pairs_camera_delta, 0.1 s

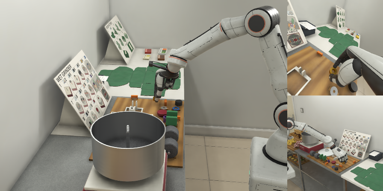R 66 3 1713, -23 89 40, -7 -42 90, 14, tips 22 41 176, 22 89 178, 10 62 91, -14 59 81, -31 59 73. Base. Camera 1541, 1 -91 -41

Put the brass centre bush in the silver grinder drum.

position x=-5 y=-18 z=-44 rotation rx=+0.0 ry=-3.2 rz=-1.5 grip=-13 thumb thumb_x=+0 thumb_y=+7 thumb_z=-1 index index_x=+1 index_y=-7 index_z=-1 middle middle_x=+0 middle_y=+1 middle_z=-1 ring ring_x=+0 ring_y=+2 ring_z=-1 little little_x=+1 little_y=+0 little_z=-1 | base forward=+0 left=+0 turn_left=+0.0
